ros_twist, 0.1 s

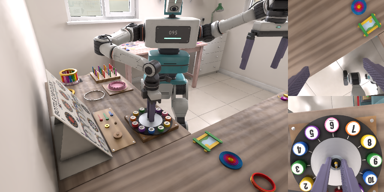R 503 -138 38, 0 0 -100, 96 26 0, 22. L 520 301 316, 0 0 -100, 9 -100 0, 128. Base. Camera 1171 -182 537, -87 1 -49, 1 100 1

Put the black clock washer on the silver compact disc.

right_twist: {linear: {x: 0.000, y: 0.000, z: 0.000}, angular: {x: 0.00, y: 0.00, z: 0.00}}
right_gripper: {position: 0.032}
left_twist: {linear: {x: 0.000, y: 0.000, z: 0.000}, angular: {x: 0.00, y: 0.00, z: 0.00}}
left_gripper: {position: 0.128}
cmd_vel: {linear: {x: 0.000, y: 0.000}, angular: {z: 0.00}}
